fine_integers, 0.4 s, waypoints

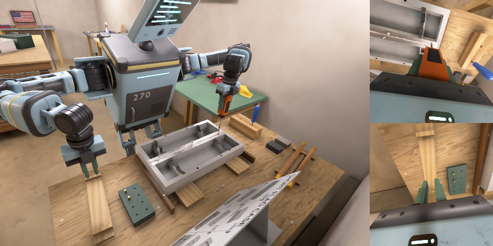R 410 -382 158, 1 0 -100, 0 100 0, 17. L 401 247 237, -1 0 -100, 1 100 0, 42. Base. Camera 918 -407 643, -66 53 -54, 59 80 6
41034,-38166,15804,9,31349,54,1692,40050,24717,23655,-94,-31355,51,4185,0,0,0

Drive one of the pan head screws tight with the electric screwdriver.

41092,-38092,15851,161,31368,64,1692,40079,24824,22764,-112,-31374,35,3188,-5,0,0
